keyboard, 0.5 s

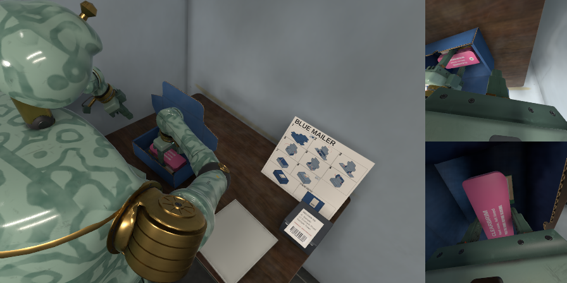R -119 776 681, -9 99 9, -66 0 -75, 59. L -273 654 769, 43 88 23, -34 -8 94, 0. Base. Camera 1532, 6 71 71, 100 -8 0

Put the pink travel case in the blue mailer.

R> w1 z15
